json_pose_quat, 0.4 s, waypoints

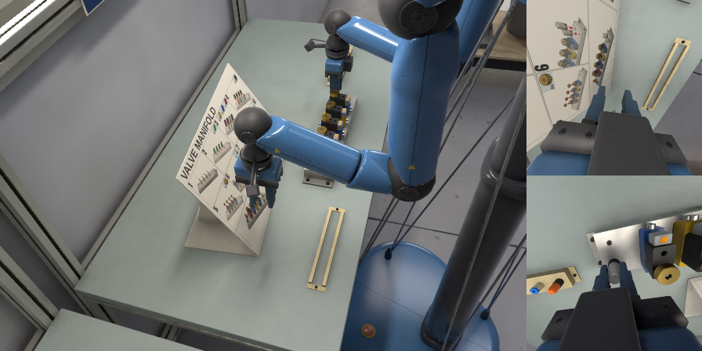R 426 -217 70, 0 0 -100, -26 96 0, 21. L 333 310 140, 1 0 -100, -95 -32 -1, 33. Base. Camera -110 828 953, 44 -52 -73, -82 -56 -9
{"right": {"position": [0.426, -0.217, 0.070], "rotation": [0.001, 0.134, -0.991, 0.001], "gripper": 0.021}, "left": {"position": [0.333, 0.310, 0.140], "rotation": [0.002, -0.811, 0.585, -0.002], "gripper": 0.033}, "base": [0.000, 0.000, 0.000]}

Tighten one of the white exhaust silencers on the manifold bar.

{"right": {"rotation": [0.001, 0.132, -0.991, 0.001], "gripper": 0.036}, "left": {"position": [0.334, 0.310, 0.140], "rotation": [0.002, -0.811, 0.586, -0.001]}}
